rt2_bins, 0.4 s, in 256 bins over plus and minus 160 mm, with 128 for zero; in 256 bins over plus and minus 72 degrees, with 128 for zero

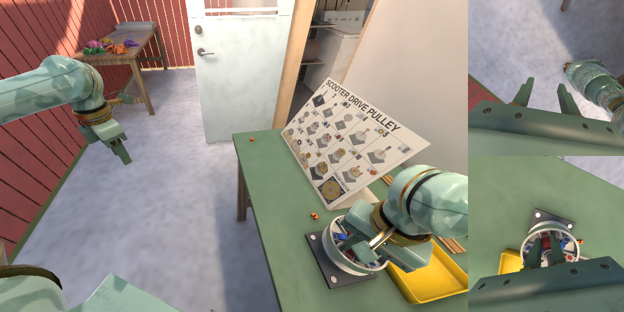R 356 -170 117, 1 1 -100, 45 89 2, 18. L 369 450 181, 1 1 -100, -34 -94 -1, 48. Base. Camera 148 29 523, 67 25 -70, 35 -94 0

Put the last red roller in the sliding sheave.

0 128 125 174 128 129 132 188 128 128 128 128 128 128 144 128 128 128
